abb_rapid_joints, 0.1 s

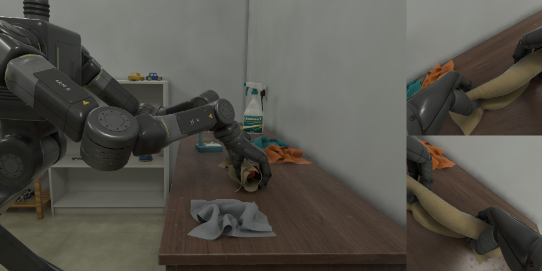R joints 57 25 -60 82 36 -65 47, 601 -93 815, -1 12 -99, 100 9 0, 19, tips 17 32 121, 21 69 124, 4 62 124, -13 67 121, -28 67 109. L joints 47 16 -42 85 23 -74 45, 595 65 829, 1 -21 -98, -100 -2 0, 3, tips 15 -35 124, 21 -53 125, 4 -53 125, -13 -48 122, -28 -50 110. Torso joints 277. Base. Camera 429 -964 1108, 5 98 -18, 100 -4 1
T_ROB_R: MoveAbsJ [57.4,25.2,-60.5,81.9,35.6,-64.8,47.3], vmax, fine, tool0;
T_ROB_R: g_MoveTo 18.8;
T_ROB_R: Set_thumb [17.2,31.8,121.2];
T_ROB_R: Set_index [21.2,69.2,124.3];
T_ROB_R: Set_middle [3.9,62.1,123.9];
T_ROB_R: Set_ring [-12.5,67.5,121.1];
T_ROB_R: Set_little [-27.8,67.0,109.3];
T_ROB_L: MoveAbsJ [46.8,15.5,-41.8,84.6,22.8,-73.5,45.5], vmax, fine, tool0;
T_ROB_L: g_MoveTo 2.9;
T_ROB_L: Set_thumb [15.1,-35.1,123.7];
T_ROB_L: Set_index [21.3,-52.8,125.1];
T_ROB_L: Set_middle [3.8,-53.1,124.5];
T_ROB_L: Set_ring [-12.7,-48.3,121.6];
T_ROB_L: Set_little [-28.0,-49.9,109.6];
Set_torso [277.1];
Set_base [0.0,0.0,0.0];

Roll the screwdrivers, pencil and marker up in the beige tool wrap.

T_ROB_R: MoveAbsJ [57.4,25.2,-60.5,81.9,35.6,-64.6,47.2], vmax, fine, tool0;
T_ROB_R: g_MoveTo 2.0;
T_ROB_R: Set_thumb [16.1,37.6,120.7];
T_ROB_R: Set_index [20.6,59.2,122.5];
T_ROB_R: Set_middle [4.0,54.7,122.9];
T_ROB_R: Set_ring [-12.5,66.3,121.3];
T_ROB_R: Set_little [-27.7,61.1,109.2];
T_ROB_L: g_MoveTo 0.0;
T_ROB_L: Set_thumb [16.1,-42.6,121.5];
T_ROB_L: Set_index [20.8,-48.4,123.5];
T_ROB_L: Set_middle [4.6,-52.4,124.0];
T_ROB_L: Set_ring [-12.7,-48.1,121.5];
T_ROB_L: Set_little [-27.9,-49.8,109.5];
